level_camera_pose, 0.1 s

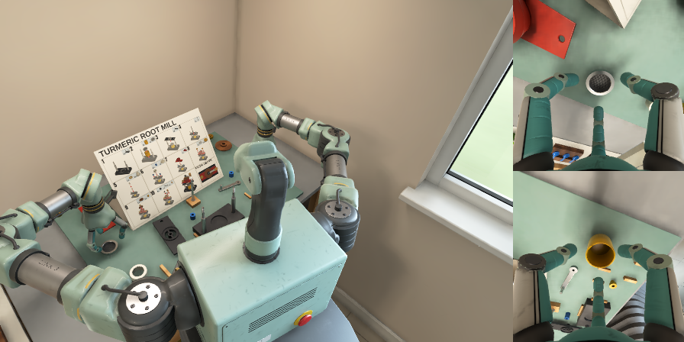R 80 890 1046, 0 100 1, 57 0 -82, 68, tips 0 -44 147, 35 20 146, -35 20 146. L -426 919 671, 1 100 0, 96 -1 27, 69, tips 0 45 147, 36 -21 147, -36 -21 147. Base. Camera 986, 4 67 75, 100 -6 0
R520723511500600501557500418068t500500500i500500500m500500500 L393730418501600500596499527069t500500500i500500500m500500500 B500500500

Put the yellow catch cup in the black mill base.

R520723511500600501557500418070t500501500i502502501m498502501 L393730418500600500596500527057t500498500i501499500m499499500
